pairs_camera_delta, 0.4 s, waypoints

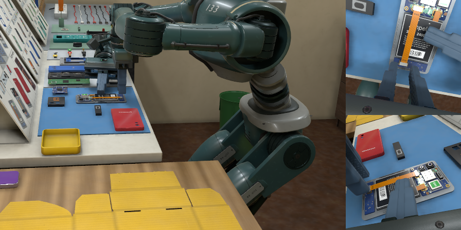R -208 -72 1520, 0 71 -70, -100 -5 -5, 0. L -146 -77 1498, -4 94 35, -18 -35 92, 20. Base. Camera 487, 5 -94 -34

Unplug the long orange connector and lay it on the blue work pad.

R: position x=+0 y=+13 z=+7 rotation rx=+1.6 ry=+0.4 rz=-0.6 | L: position x=-2 y=+20 z=+7 rotation rx=+0.0 ry=-0.2 rz=-0.2 | base forward=+0 left=+0 turn_left=+0.0
